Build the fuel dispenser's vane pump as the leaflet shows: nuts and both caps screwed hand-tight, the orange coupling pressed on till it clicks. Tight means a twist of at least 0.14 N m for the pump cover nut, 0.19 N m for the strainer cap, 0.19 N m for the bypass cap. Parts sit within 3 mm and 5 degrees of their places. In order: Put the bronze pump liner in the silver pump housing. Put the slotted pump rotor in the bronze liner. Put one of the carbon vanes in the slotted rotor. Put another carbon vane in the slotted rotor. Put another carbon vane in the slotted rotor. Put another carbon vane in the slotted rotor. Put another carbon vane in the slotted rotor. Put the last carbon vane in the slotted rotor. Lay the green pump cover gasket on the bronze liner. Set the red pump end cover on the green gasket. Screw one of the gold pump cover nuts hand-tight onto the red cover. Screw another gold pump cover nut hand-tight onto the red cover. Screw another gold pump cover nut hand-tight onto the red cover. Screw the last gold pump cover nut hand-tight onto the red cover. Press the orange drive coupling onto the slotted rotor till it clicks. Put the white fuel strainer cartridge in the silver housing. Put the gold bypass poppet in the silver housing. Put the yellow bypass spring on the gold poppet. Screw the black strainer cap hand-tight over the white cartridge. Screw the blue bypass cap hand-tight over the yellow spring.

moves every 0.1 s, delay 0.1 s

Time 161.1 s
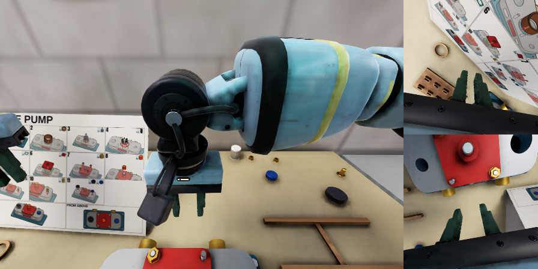C531 R496570293500600499400500492034e573513286 L403560300500600500586500551014e362534242

R541506537500471499500
R541508536500471500500e530516498
R541509536500471500500e528514496
R541510536500471499500
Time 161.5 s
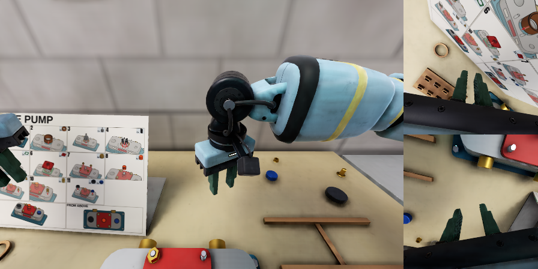C531 R515573309500600499413500451034e588521286 L403560300500600500586500551014e362534242

R540511535500471499500
R540511536501470500500
R540511536501471500500
R540512536500471499500
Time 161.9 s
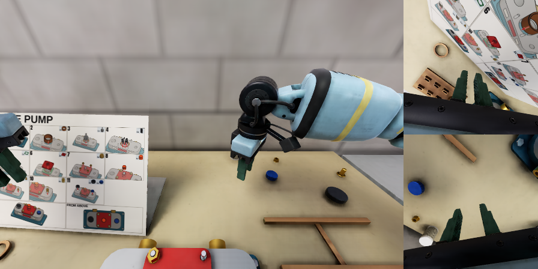C531 R533577325500600500443500418034e598528285 L403560300500600500586500551014e362534242

R540512536500471499500
R540513535500471500500
R540514535500470500500
R540514536500470500500
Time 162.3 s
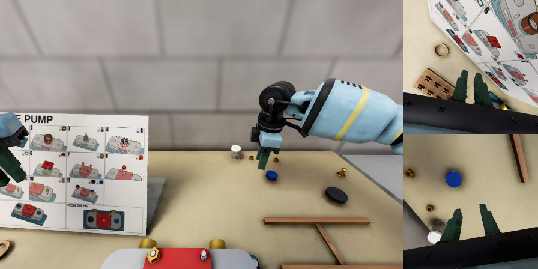C531 R550583340500600500482500402034e602534284 L403560300500600500586500551014e362534242

R540514536501471500500
R539515535501471499500
R537515534500472499500
R529514527500477499500
